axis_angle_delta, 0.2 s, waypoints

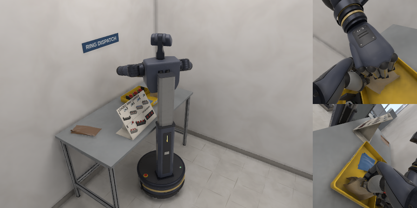R 495 -113 117, 14 5 -99, -65 76 -5, 0, tips 16 41 125, 16 56 125, 1 50 127, -12 47 122, -28 49 110. L 549 -66 119, 0 -6 -100, -64 76 -4, 0, tips 16 -38 124, 22 -52 126, 3 -52 125, -13 -46 122, -28 -49 109. Base. Camera -1640 539 1246, 82 -24 -51, -29 -96 0

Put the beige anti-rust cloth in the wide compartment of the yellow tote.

right position: -1.2 1.4 -1.0; rotation: -0.91 -0.40 0.03 1.4; thumb: 0.4 3.8 -2.0; index: 0.4 -1.9 -0.8; middle: 0.4 -1.2 -0.7; ring: 0.0 0.1 0.0; little: 0.0 0.0 0.0
left position: -1.2 1.4 -1.1; rotation: -0.76 -0.65 -0.01 1.7; thumb: 0.4 -3.5 -1.8; index: -0.3 2.2 -1.1; middle: 0.3 0.9 -0.4; ring: 0.0 0.0 0.0; little: 0.0 -0.1 0.0
base: 0.0 0.0 0.0
